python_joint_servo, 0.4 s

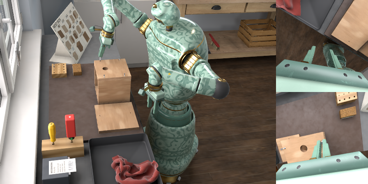R joints 150 31 -114 115 137 -92 119, 480 -133 247, 28 -7 -96, -28 -96 -1, 6. L joints 144 73 -116 122 145 -117 86, 419 344 186, 0 0 -100, 0 -100 0, 44. Torso joints 217. Base. Camera 1152 1381 1215, -42 -68 -59, -87 49 6
right.servo_j([2.616, 0.547, -1.991, 2.007, 2.393, -1.610, 2.075])
right.gripper.move(0.006)
left.servo_j([2.513, 1.275, -2.021, 2.122, 2.538, -2.044, 1.499])
left.gripper.move(0.044)
torso.move(0.217)
base.move(0.000, 0.000, 0.000)

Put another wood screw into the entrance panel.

right.servo_j([2.598, 0.547, -1.997, 2.015, 2.366, -1.594, 2.079])
right.gripper.move(0.000)
left.servo_j([2.512, 1.273, -2.021, 2.120, 2.538, -2.042, 1.498])
